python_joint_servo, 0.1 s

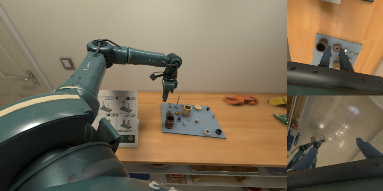R joints 135 4 109 77 41 83 110, 390 -546 1253, 0 0 -100, 0 -100 0, 110. L joints 108 52 -115 90 -80 84 166, 494 323 1070, -4 5 -100, 74 67 0, 23. Torso joints 496. Base. Head 47 37. Camera 89 63 1438, 55 58 -60, 73 -68 0
right.servo_j([2.349, 0.068, 1.911, 1.345, 0.720, 1.451, 1.924])
right.gripper.move(0.110)
left.servo_j([1.886, 0.911, -2.003, 1.563, -1.389, 1.458, 2.901])
left.gripper.move(0.023)
torso.move(0.496)
base.move(0.000, 0.000, 0.000)
head.move(0.819, 0.645)

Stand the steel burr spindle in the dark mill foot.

right.servo_j([2.349, 0.069, 1.911, 1.344, 0.721, 1.452, 1.924])
left.servo_j([1.847, 0.782, -1.956, 1.511, -1.370, 1.431, 2.848])
head.move(0.817, 0.645)
